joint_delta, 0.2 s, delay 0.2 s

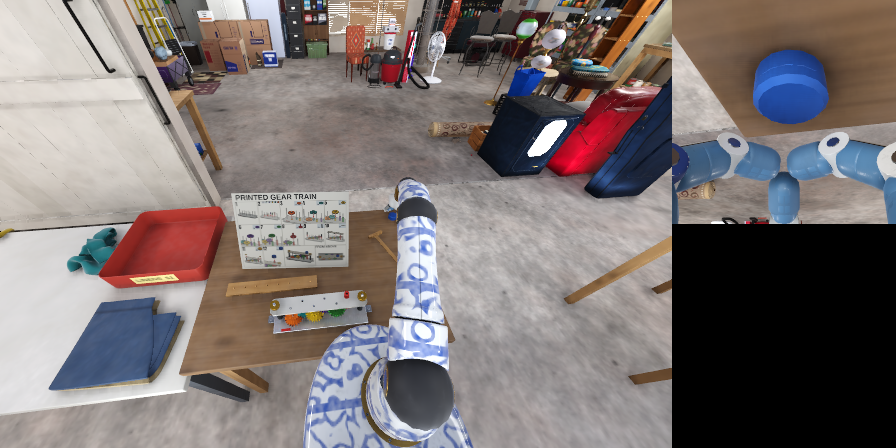R joints 16 71 -7 50 17 31 -77, 775 -225 39, 48 -10 -87, 60 76 25, 6, tips 0 -11 132, 10 5 133, -9 5 133. Torso joints 593. Base. Camera 19 142 777, 68 -8 -73, -11 -99 0

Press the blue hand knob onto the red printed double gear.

R497556496432497511515500t500500500i500500500m499500500 B500500500
